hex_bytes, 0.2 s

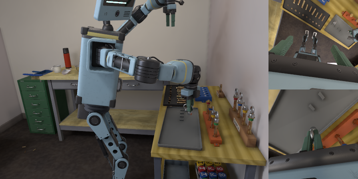R 278 458 997, -1 100 1, 75 0 66, 7. L 239 22 1393, 1 100 0, 10 0 -99, 110. Base. Camera 558, -2 31 95, 100 6 0

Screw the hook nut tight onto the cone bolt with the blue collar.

72B90C6DA7FD7EE9C3FFF800800800800800800000800800800
